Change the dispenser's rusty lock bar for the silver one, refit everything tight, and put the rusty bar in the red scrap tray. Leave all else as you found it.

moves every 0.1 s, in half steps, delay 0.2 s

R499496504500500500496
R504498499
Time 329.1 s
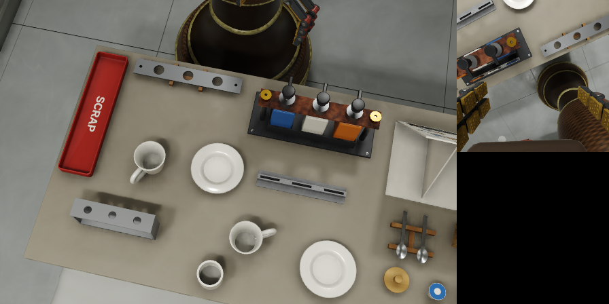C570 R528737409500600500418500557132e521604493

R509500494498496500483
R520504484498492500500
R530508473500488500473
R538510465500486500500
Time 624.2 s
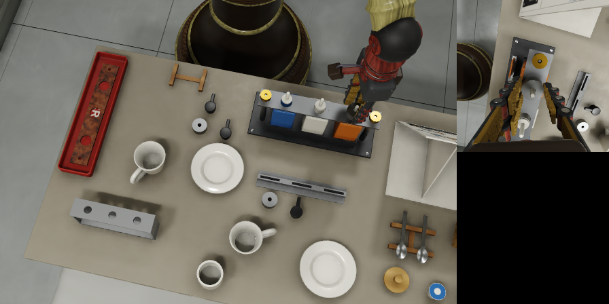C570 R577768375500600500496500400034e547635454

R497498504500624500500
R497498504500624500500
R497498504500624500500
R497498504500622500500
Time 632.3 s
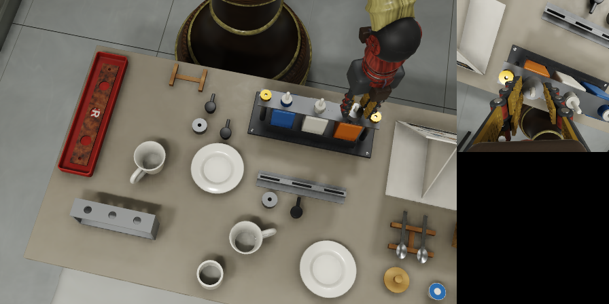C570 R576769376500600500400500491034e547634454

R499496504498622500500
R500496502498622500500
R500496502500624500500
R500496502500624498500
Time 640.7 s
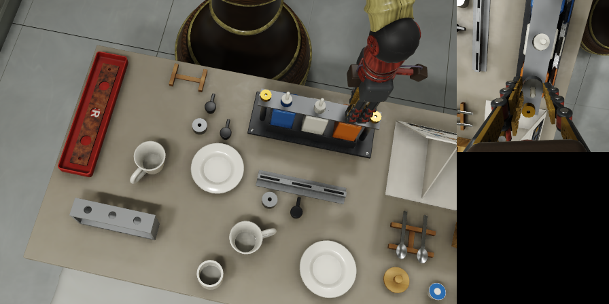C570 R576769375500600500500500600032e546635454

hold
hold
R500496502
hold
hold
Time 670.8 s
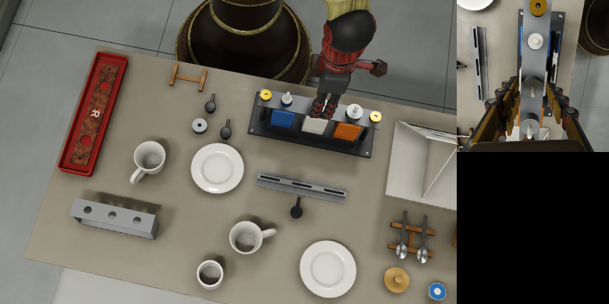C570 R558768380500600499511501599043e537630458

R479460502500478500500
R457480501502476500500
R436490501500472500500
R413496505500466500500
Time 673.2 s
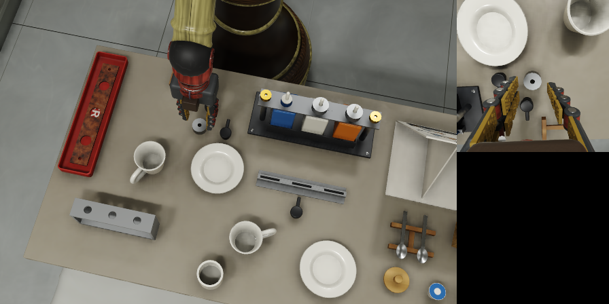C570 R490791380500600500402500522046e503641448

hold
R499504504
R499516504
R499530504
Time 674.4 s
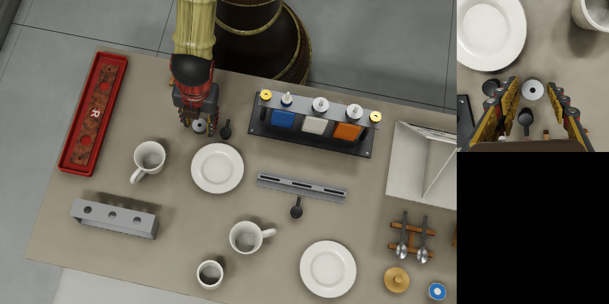C570 R490801380500600500402500522046e502648444

hold
hold
R499496504
hold
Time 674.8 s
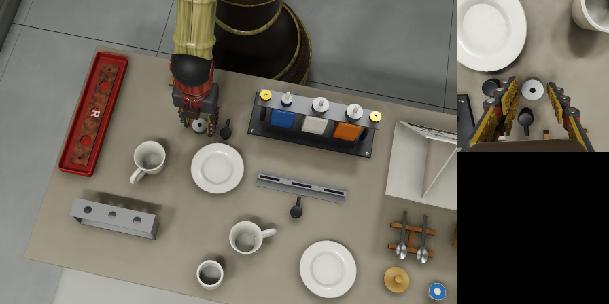C570 R490801380500600500402500522046e502648444

hold
hold
hold
hold
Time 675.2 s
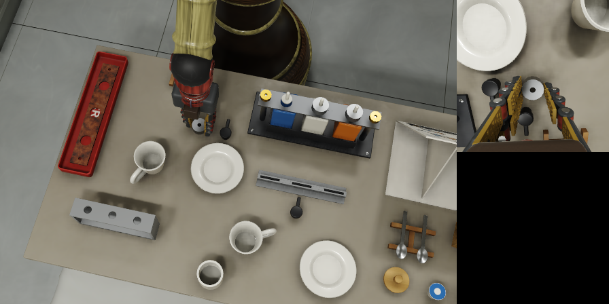C570 R490801380500600500402500522034e502648444

hold
hold
R500488502
R500478502500496500500
R500460502500482500500
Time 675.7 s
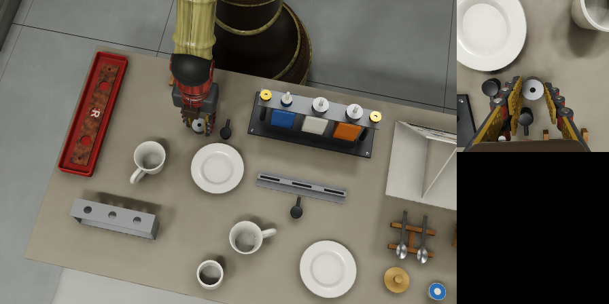C570 R490801380500600500402500522034e502648444

R499446504500462500500
R500426502500436500500
R501416504500414500500
R502406502500400500500
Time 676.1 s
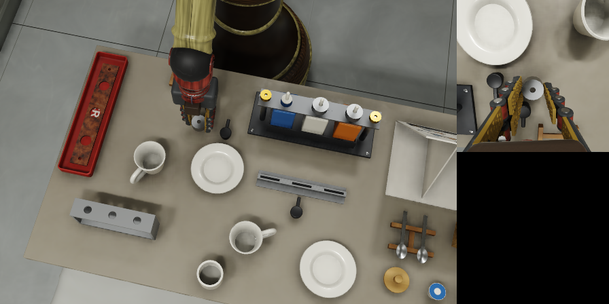C570 R490793380500600500400500503034e503641448

R504406503502394500500
R512410500502392500500
R526422503500390500500
R546438505500390500500
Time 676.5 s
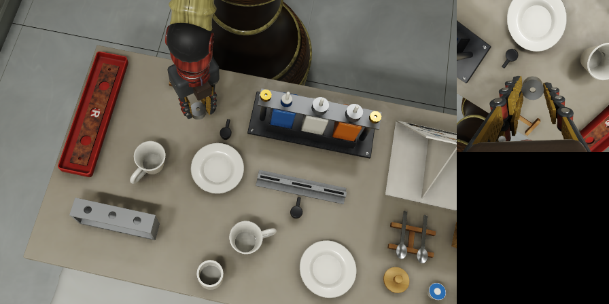C570 R491774380500600500423500436034e505631456

R560448506500392500500
R576462507500392500500
R588472510500392500500
R594478509500392500500
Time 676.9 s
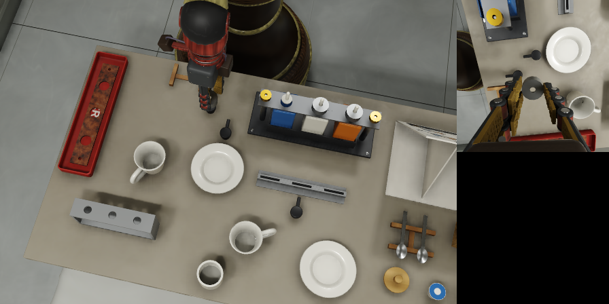C570 R499763381500600499481499402034e510625461

R595478507500392500500
R592478508500392498500
R590478510500394498500
R580482510500406498500
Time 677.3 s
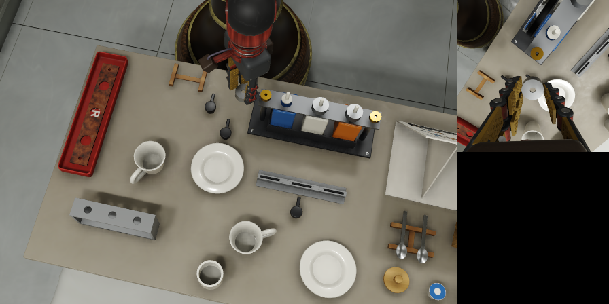C570 R518759382499600499556500417034e518622464

R568484508500420498500
R550488504500440498500
R534494503500460500500
R518504504500478500500
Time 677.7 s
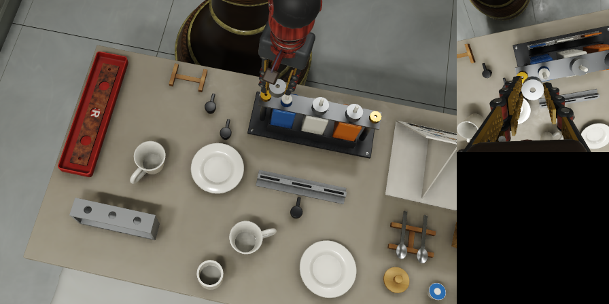C570 R536755383500600500597500476034e526621466

R507510504
hold
R499500504
hold
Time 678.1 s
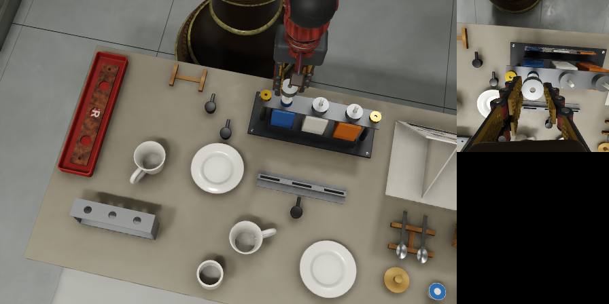C570 R540756384500600500600500490034e528622466

hold
hold
R500502502
R498506502
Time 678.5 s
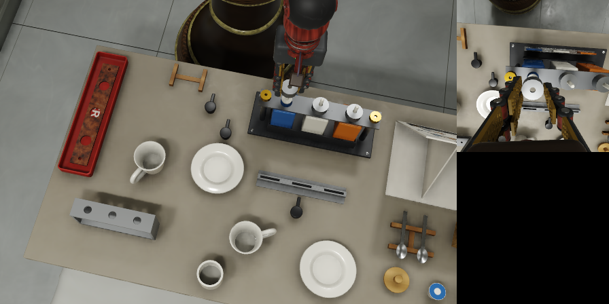C570 R540757384500600500599500490034e528622466

R498508502
R500506502
R499506504
R499508504
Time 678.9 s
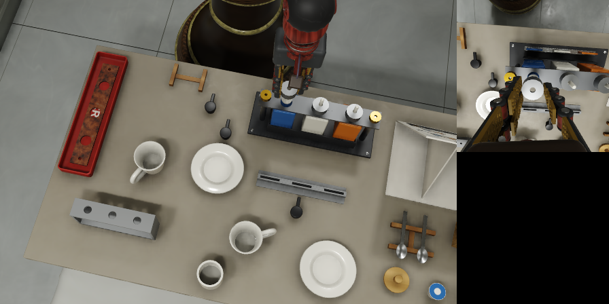C570 R540759383500600500599500490034e528622465

R499508504
R500508502
R500506502
R500508502
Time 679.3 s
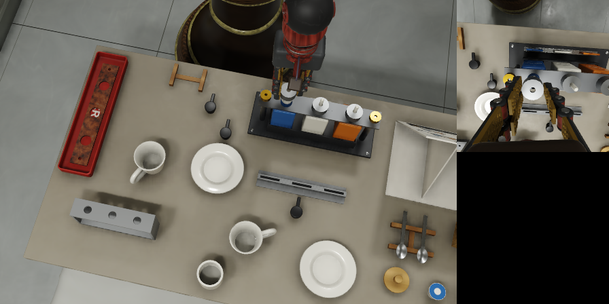C570 R540761384500600500599500490034e528623464

R500508502
R499508504
R499506504
R499508504
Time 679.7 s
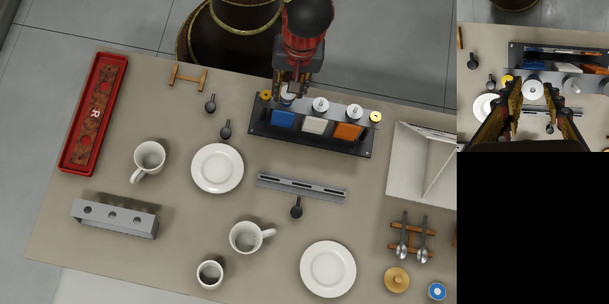C570 R540764383500600500599500490034e528625462

R500508502
R500508502
R500506502
R499506504
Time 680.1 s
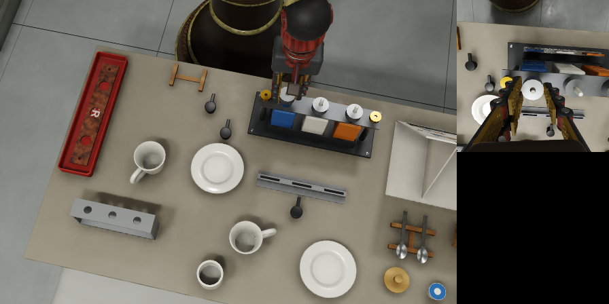C570 R540766384500600500599500490034e528626461

R499508504
R499508504
R501510504
hold
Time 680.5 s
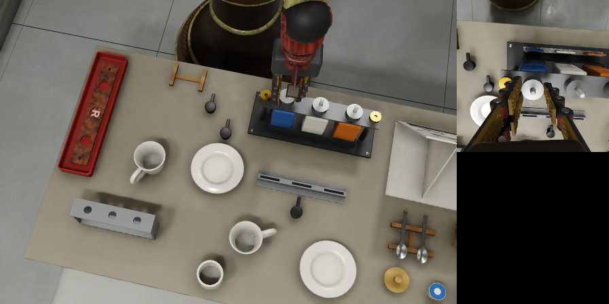C570 R540767383500600500599500490034e528626460

R499502504
R499502504
R499502504500504498500
R499500504500532498500
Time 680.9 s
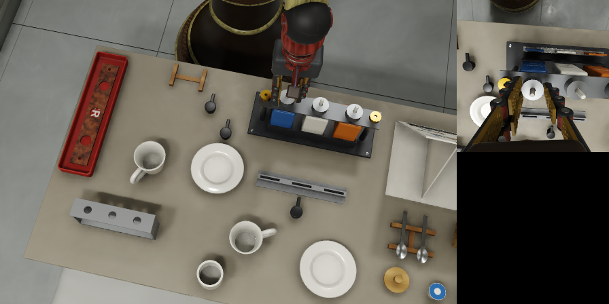C570 R540768383499600500599500490034e529627460

R499498504500564500500
R501498504500594500500
R499498506500614498500
R499498506500622498500
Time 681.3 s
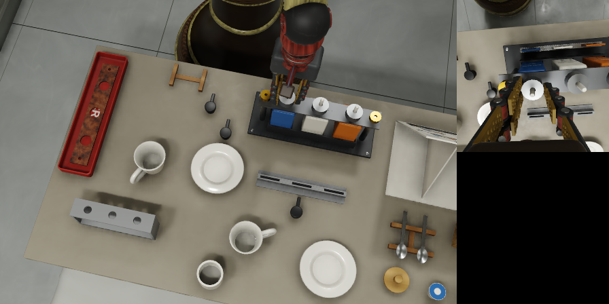C570 R540768383500600500592500461034e529627460

R499498504500624498500
R499498504500624500500
R499498504500622500500
R499498504500622500500
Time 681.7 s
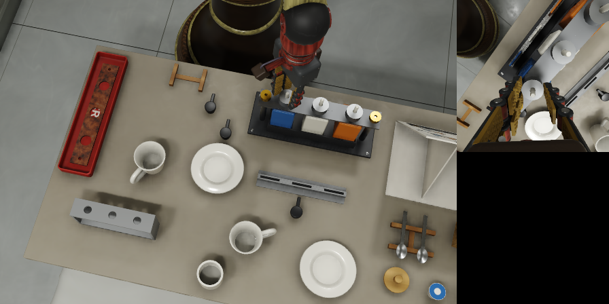C570 R540768383500600500539500408034e528627460

R499498504500624500500
R499498504500624500500
R499498504500622500500
R499498504500622500500
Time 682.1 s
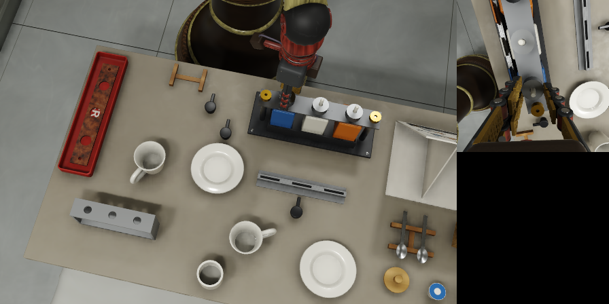C570 R540768383500600500454500411034e528627460

R499498504500624500500
R499498504500624500500
R499498504500624500500
R499498504500624500500
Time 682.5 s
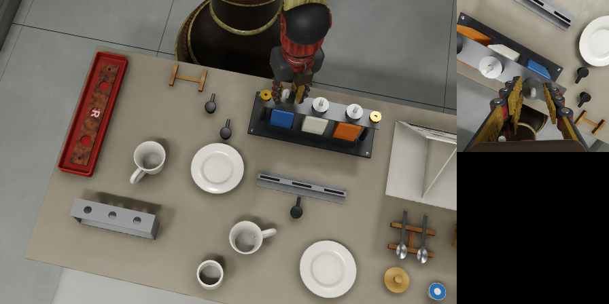C570 R540768384500600500402500479034e528627460

R499498504500622500500
R501498504500622500500
R502498502500624500500
R500498502500624500500
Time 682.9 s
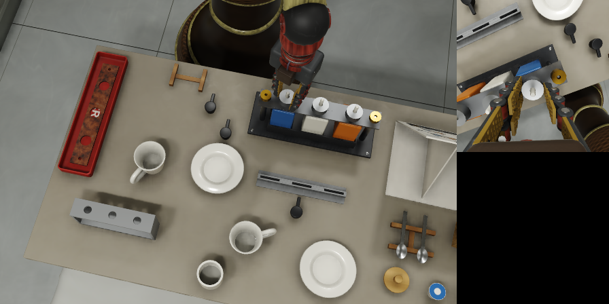C570 R540768384500600500422500563034e528627460

R500498502500624500500
R500498502500622500500
R500498502500622500500
R500498502500624500500
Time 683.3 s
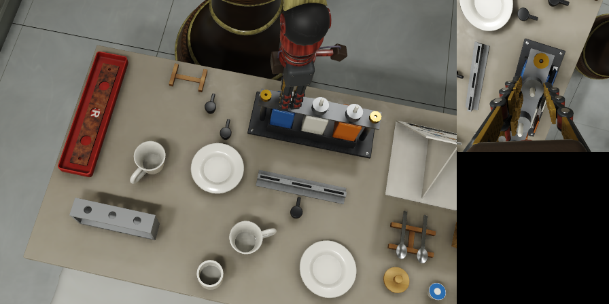C570 R540769384500600500510500599034e528627460

R500498502500620500500
R500498502500596500500
R499498504500568500510
R499498504500536500509
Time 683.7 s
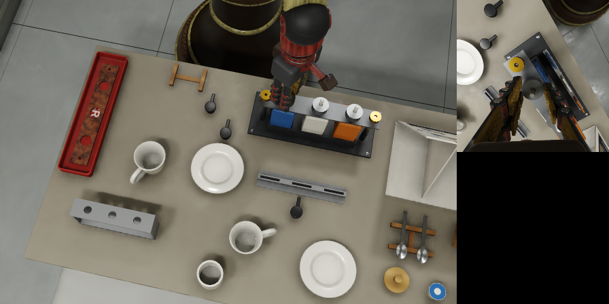C570 R540769383500600500582500558034e528627460

hold
hold
hold
hold
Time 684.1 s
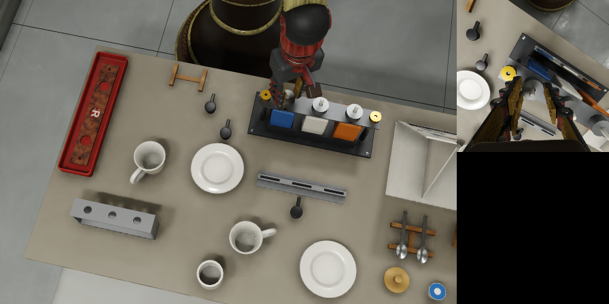C570 R540769384500600500593500538036e528627460

R500494502498496500500
R502494502498468500500
R501496504500436500500
R499496504500406500500
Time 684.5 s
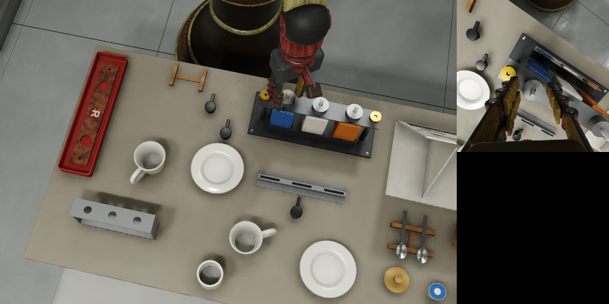C570 R540769384500600500592500539043e528627460

R500496502500388500500
R500496502500378500500
R499496504500376500500
R497496504500378500500
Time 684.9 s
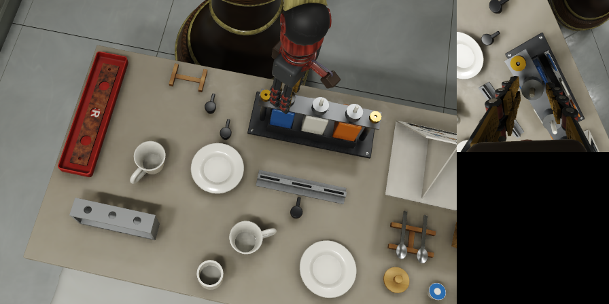C570 R540769384500600500554500584043e528627460

R497496504500378500500
R500496502500376500500
R500496502500376500500
R500496502500378500500
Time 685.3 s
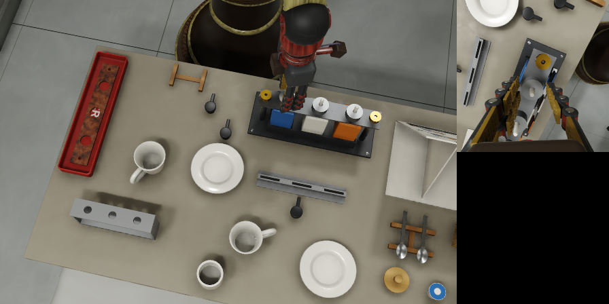C570 R540769384500600500469500595043e528627460

R497496504500378500500
R499496504498376500500
R500496502498376500500
R500494502500378500500
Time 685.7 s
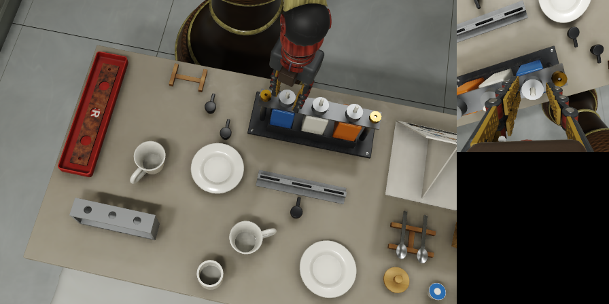C570 R539769384500600500407500536043e528627460

R500494500500378502500
R500496502500376500500
R500496502500376500500
R500496502500378500500
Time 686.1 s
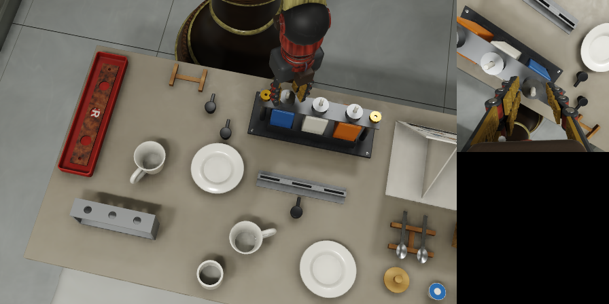C570 R539768383500600500413500451043e528627460

R499496504498378500500
R501498504500376500500
R501496504500376500500
R502496502500378500500
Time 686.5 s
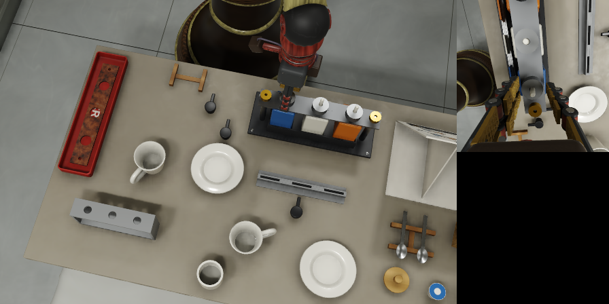C570 R540768383500600500494500400043e528627460

R500496502498378500500
R499496504498376500500
R499494504500382500500
R499496504500404500500
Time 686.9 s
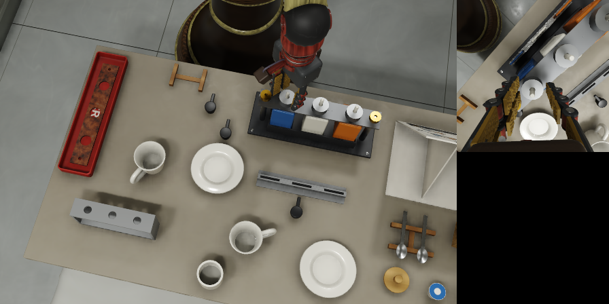C570 R540768383500600500566500425043e528627460

R500496502500432500485
R499496504500464500500
hold
hold
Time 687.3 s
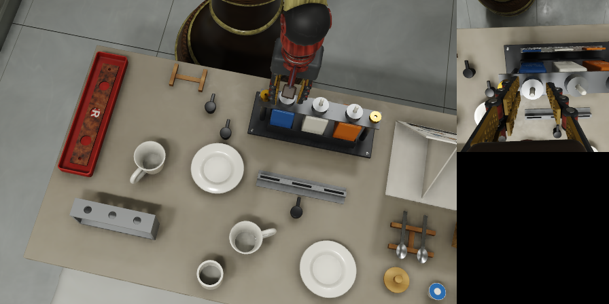C570 R540768384500600500599500484043e528627460

hold
R500498502498500500500
hold
hold
